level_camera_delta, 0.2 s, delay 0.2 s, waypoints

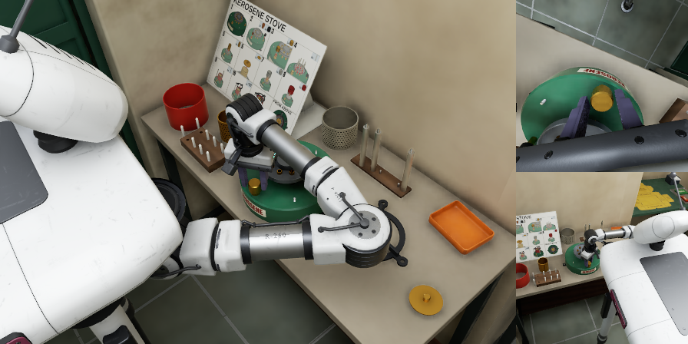R -77 876 781, 1 100 0, -96 0 29, 39. Base. Camera 1773, -6 73 68, 100 8 0

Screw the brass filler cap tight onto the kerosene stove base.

R500500500499419500500 B500500500
